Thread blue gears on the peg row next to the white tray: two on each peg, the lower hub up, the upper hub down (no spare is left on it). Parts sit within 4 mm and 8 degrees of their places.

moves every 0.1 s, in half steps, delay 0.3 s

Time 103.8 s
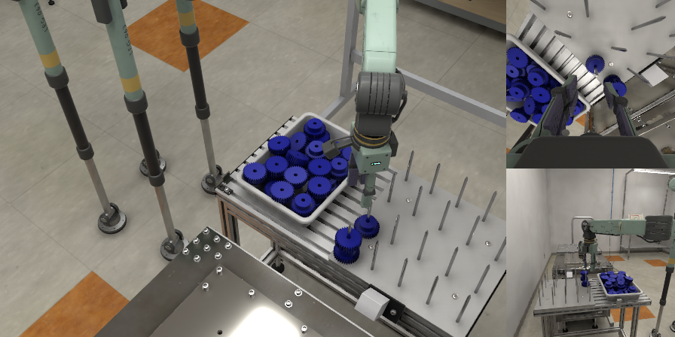C549 R532719430500600500513500401045e541654520

R402510554502498506500e503512522
R403510552
R401510552
R405508551501500504500
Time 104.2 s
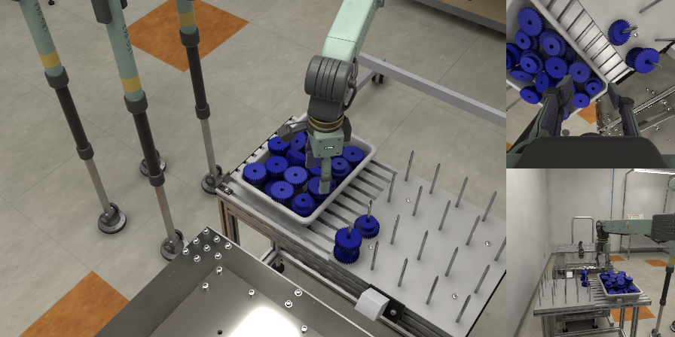C549 R512720441498600501514501401061e542654526

R412508547
R427508540503500503500
R448504527503500503500
R471502515
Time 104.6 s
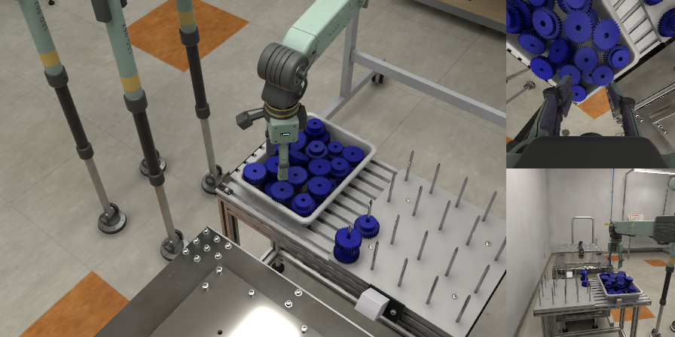C549 R492722451496600501514502401061e542655527

R482502508
hold
R496500501
hold
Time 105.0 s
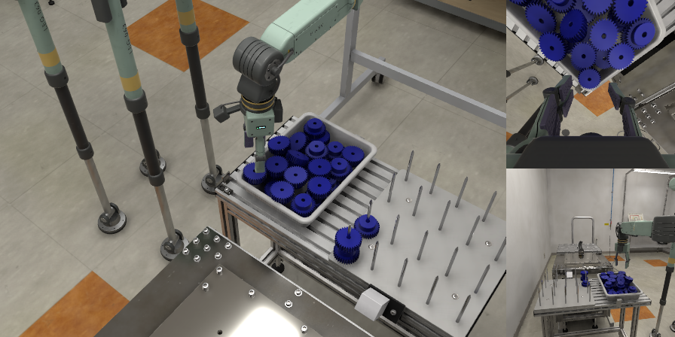C549 R485723456495600502514503401061e542655526

hold
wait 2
R500518500
R498536501
R498550501
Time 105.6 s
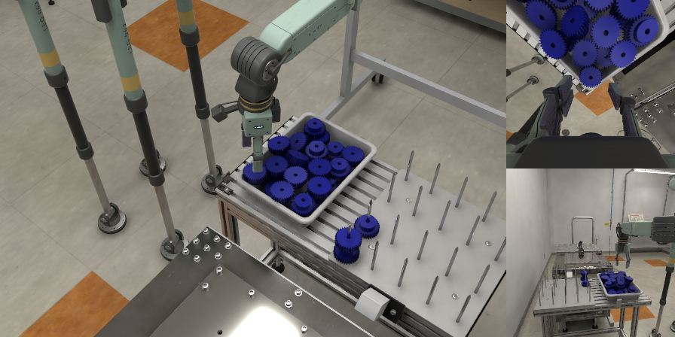C549 R484723456495600503514503401061e542655526

R499552503499500503500
R499544503
R499530503
R498514501
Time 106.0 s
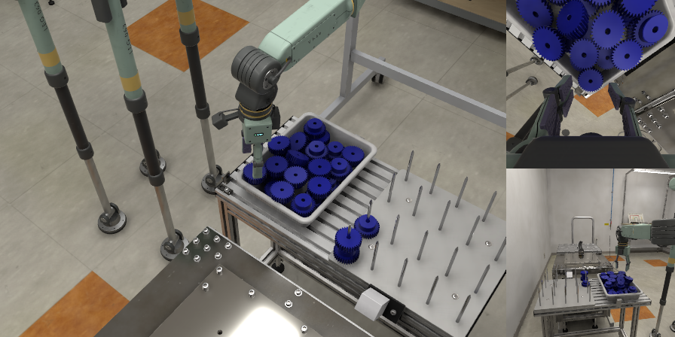C549 R484731456495600503514503401061e542660526

hold
R500500500
R500500500500500500460
R500502500500500500460
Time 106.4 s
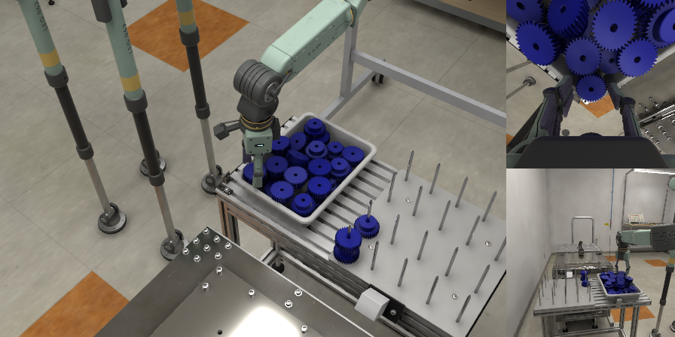C549 R484736456494600502514503401061e542662526

R500502500500498500460
R500500500500498500460
R500500500500500500460
R500500500500500500490
R500500500500500500490
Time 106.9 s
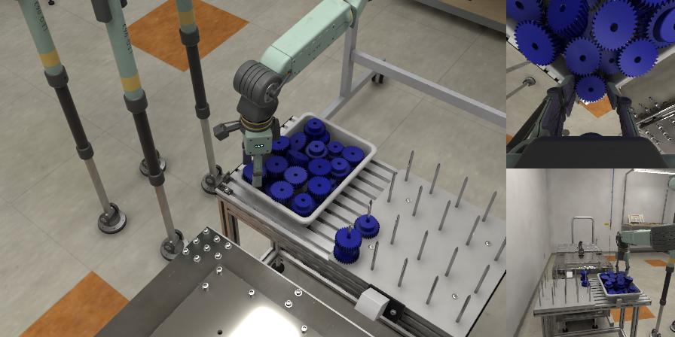C549 R484736456494600502515503401051e542662526

R500500500500500500490
hold
hold
hold
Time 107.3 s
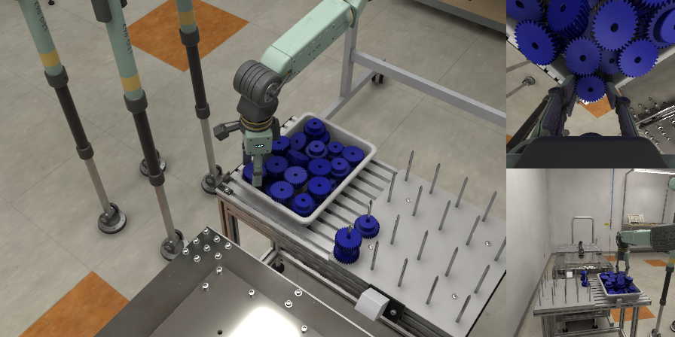C549 R484736456494600502515503401050e542662526

hold
R499486498
R499468498
R501442497e501478497
R507424496
R522416489501498497500
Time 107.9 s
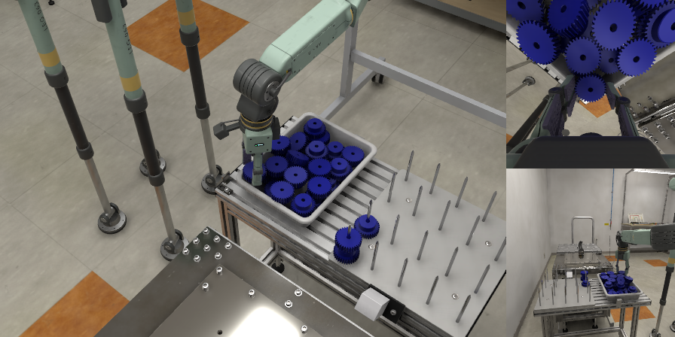C549 R483733456494600502515503401050e542661526

R541420478501496497500
R564446465499492498500
R582470455499490498500
R592490452501488497500
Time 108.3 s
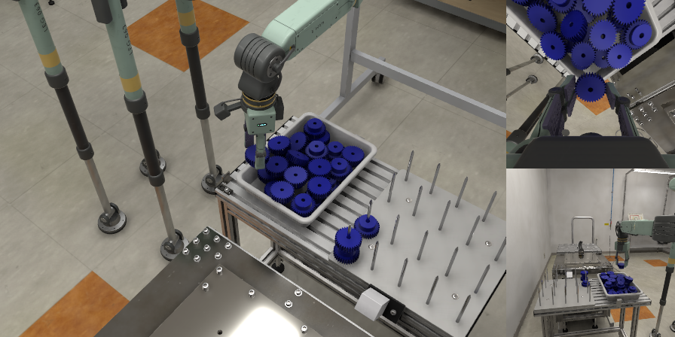C549 R488717454495600502516503401050e542653527

R595500449501488496500
R599502448498488494500
R595502449498488494500
R597502448498486494500
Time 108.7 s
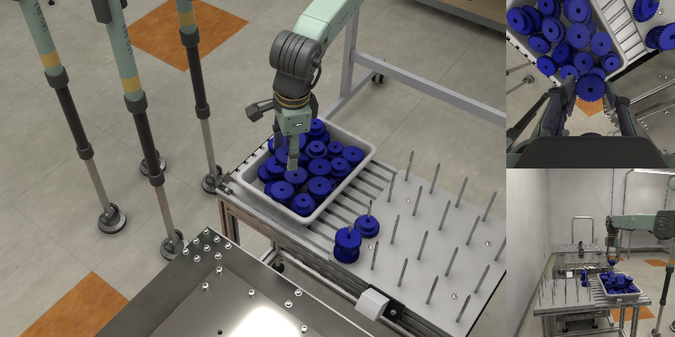C549 R507713444496600502524503403050e542651526

R595504449498486494500
R592504452496488495500
R579502458497490497500
R559502469499492496500
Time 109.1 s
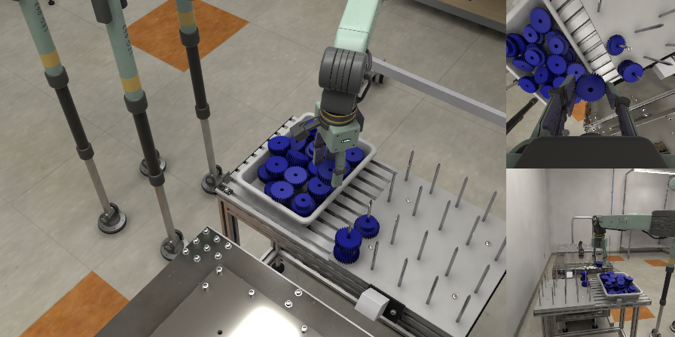C549 R527713433498600502533502406050e541651521

R540502479
R522502489499498496500
R512500492
hold
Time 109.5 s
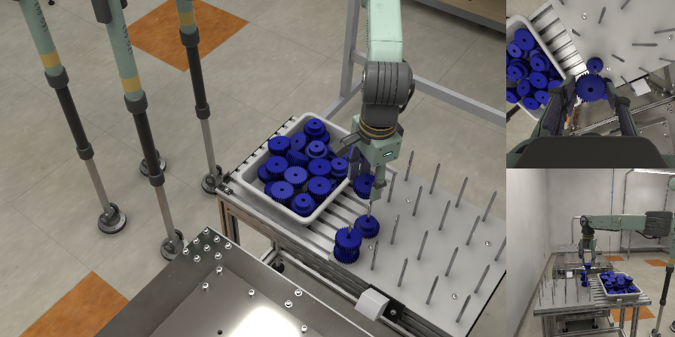C549 R540714426500600501538501408050e540651516

hold
hold
hold
R500500500
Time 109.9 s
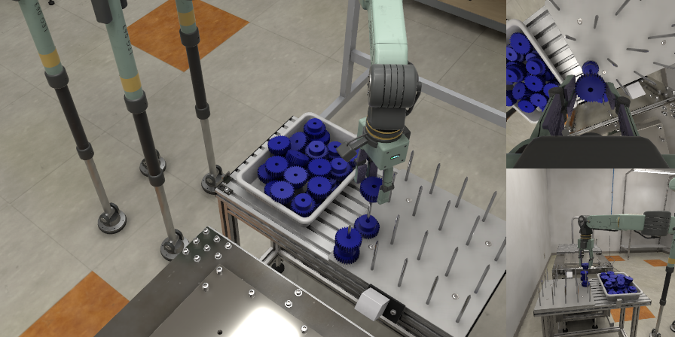C549 R541714425501600500539500408050e540651515

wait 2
R500510500499498503500
R501520502
R501524502
R500520500
R500522500e501520504
R500528500
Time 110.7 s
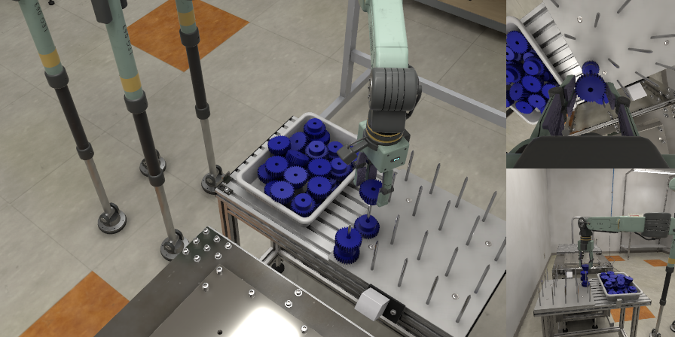C549 R541717425500600500540500408050e541653516

R500542500
R500556500
R500558500
R500548500
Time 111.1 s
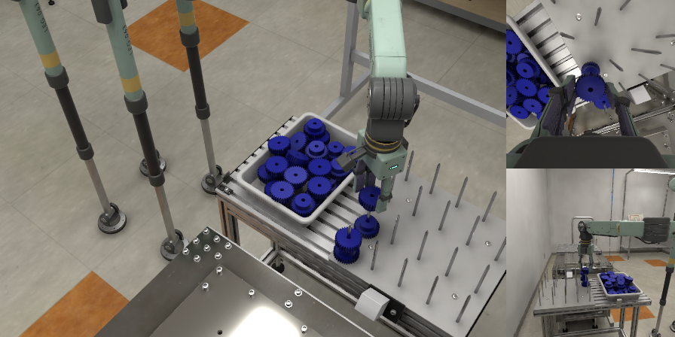C549 R541723425500600500540500408050e541657515

R500534500498500501500
R500522500
R500510500
hold
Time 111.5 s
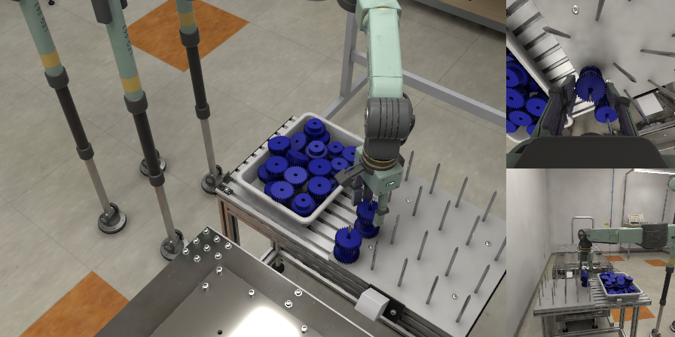C549 R541734425499600500540500408050e541663515

R500502500
hold
R500502500500500500511
hold
hold
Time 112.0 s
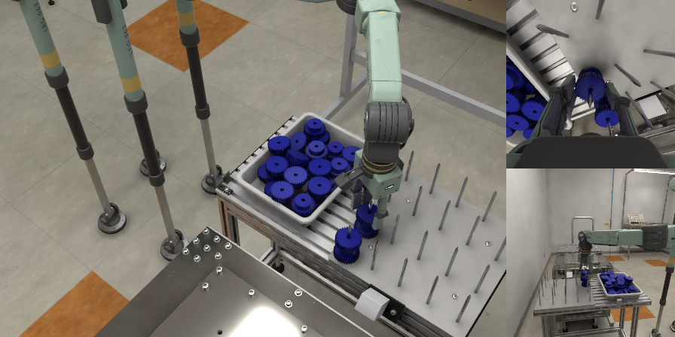C549 R541735425499600499540500408050e541663515

hold
R500498500
R500484500
R500466500
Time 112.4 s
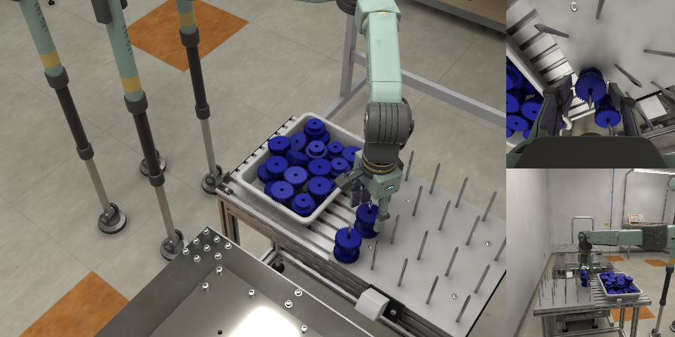C549 R541735425499600499540500408061e541663515

R499438503
R495424512500498500500
R484440543500494500500
R476466575500490500500
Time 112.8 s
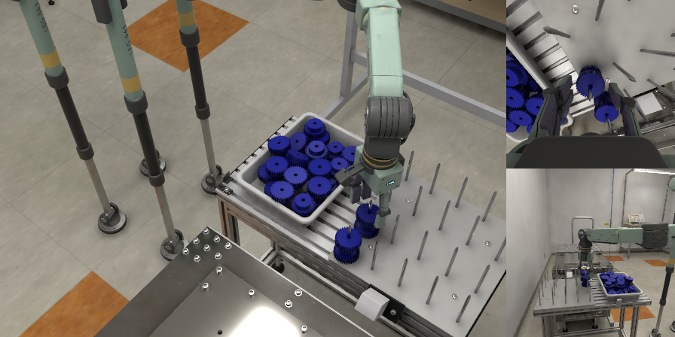C549 R541728425500600499540500408061e541660516

R470490596500488500500
R466502603502488499484
R464508604503488501500
R463508602501488502500
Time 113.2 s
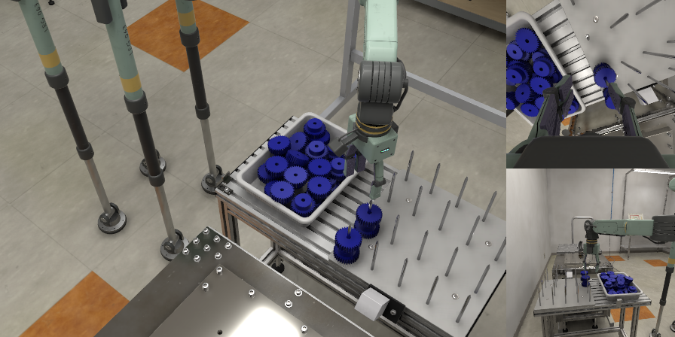C549 R537719438500600498545498411061e543654529

R464510604501486502500
R464510606503486501500e482506602
R465508601503488501500
R463508602500488500500
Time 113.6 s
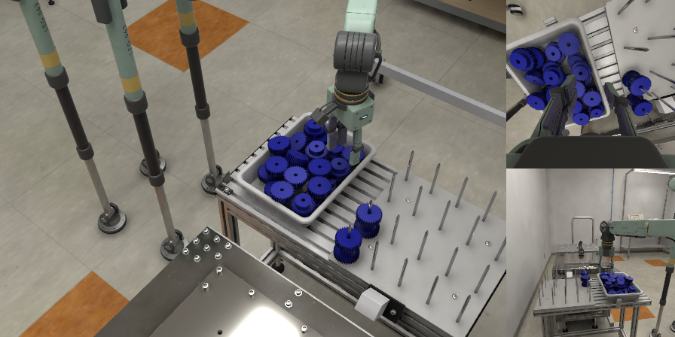C549 R529721460501600498554498416045e541653551

R465508595500488500500
R471508587503488501500
R479506565503492501500
R486504542501494502500
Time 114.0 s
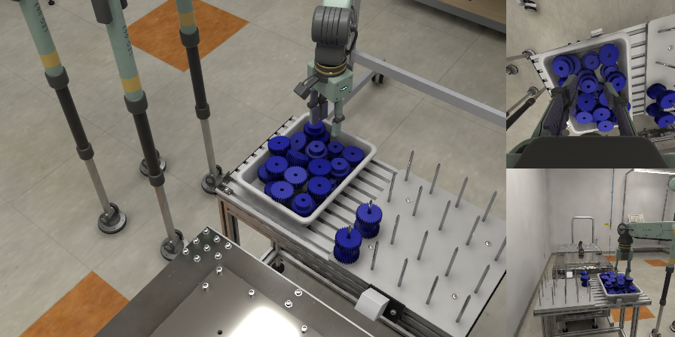C549 R522722481502600498561497421045e535654572

R493502523
R496502514
hold
R498500501502500499500
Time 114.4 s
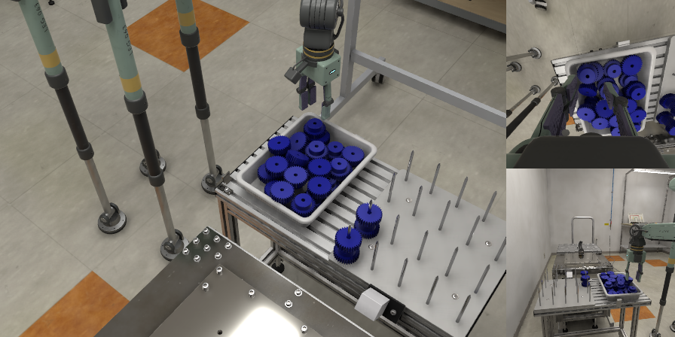C549 R518723491501600498565498424045e529654582

hold
R500500500
hold
hold
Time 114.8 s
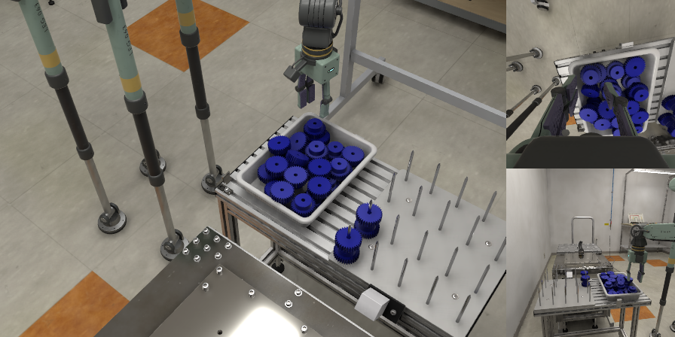C549 R518723492501600499565498424045e529654582

hold
R502518499
R502536499
R500548500497500499500
R500550500
R500544500
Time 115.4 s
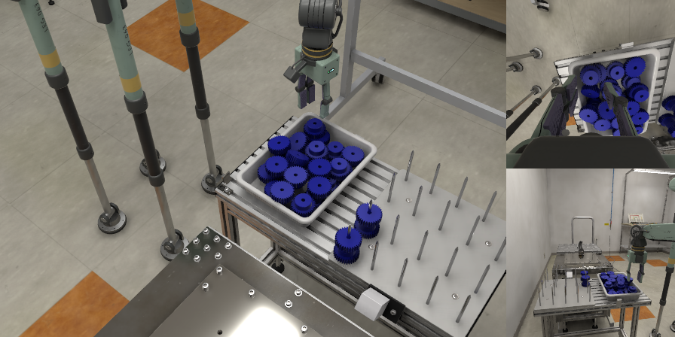C549 R518726492501600499565499424045e530655582

R501530497
R502514499
hold
R500500500
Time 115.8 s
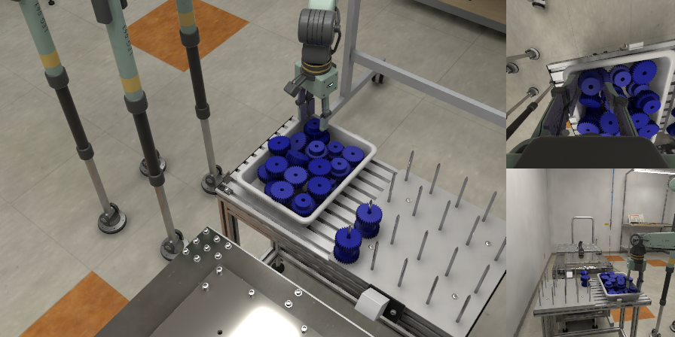C549 R518735492502600498565497424045e530660581

R500500500500500500460
R500500500500500500460
R500500500500500500460
R500502500500500500461
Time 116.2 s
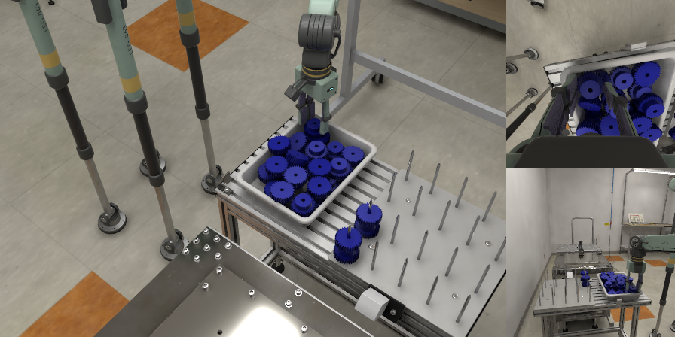C549 R519736492502600498565497424045e530660581

hold
hold
hold
hold
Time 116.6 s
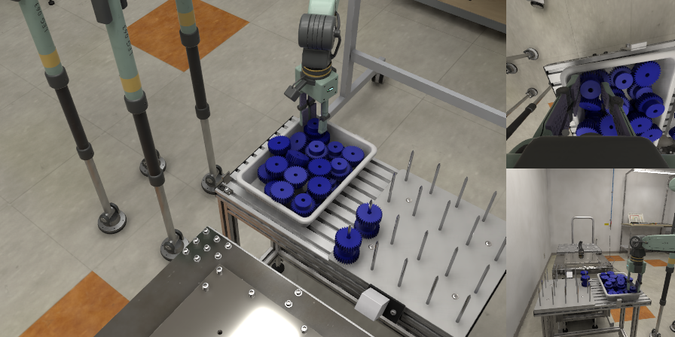C549 R519736492502600498565497424035e530660582

R500488500
R500472500e501492502
R500446500
R501426497500498500500
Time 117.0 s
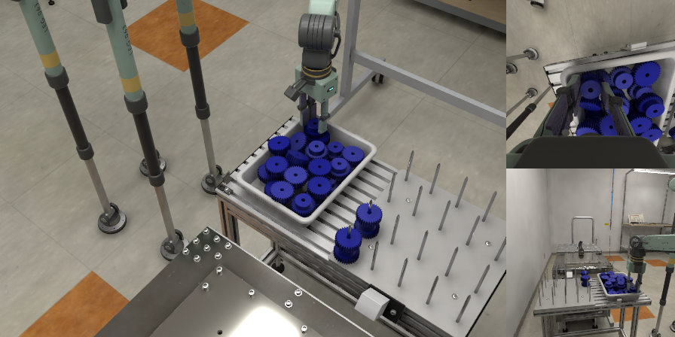C549 R519736492502600498565497424034e530660582

R510418486502496499500
R522418470503492501500
R539440446501486502500
R553470429501480502500
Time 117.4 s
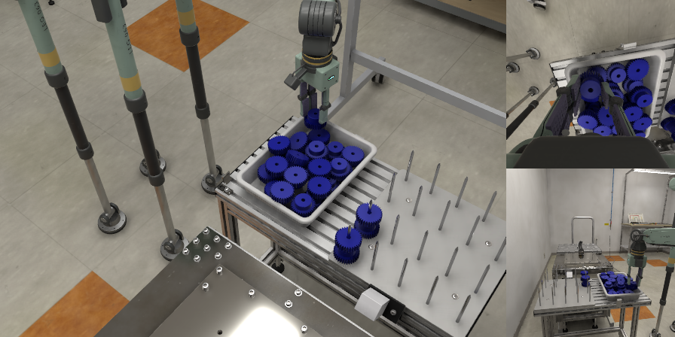C549 R519724492502600498565497424034e530653581

R562490417500476500500
R563498415500476500500
R563500415500478500500
R565502414500478500500
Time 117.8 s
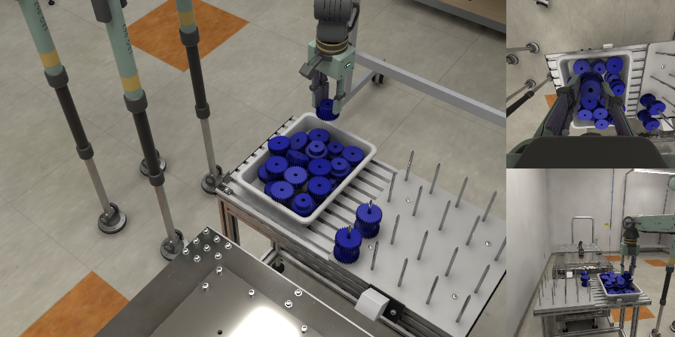C549 R528713480501600500574499432034e536648568

R565502414499476498500
R564502417497476499500
R559502422499478498500e509510424
R553502429499482498500e506512427
